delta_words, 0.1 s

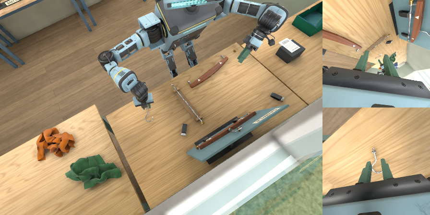R -214 1007 493, 0 100 1, 98 0 20, 26. L 328 797 645, -49 78 -39, -19 -53 -83, 40. Base. Camera 1074, -11 90 43, 99 12 0

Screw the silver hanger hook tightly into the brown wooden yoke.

R right 0 tipaway 0 L right 13 up 2 near 12 tipnear 14 cw 15 tipright 4 B500500500
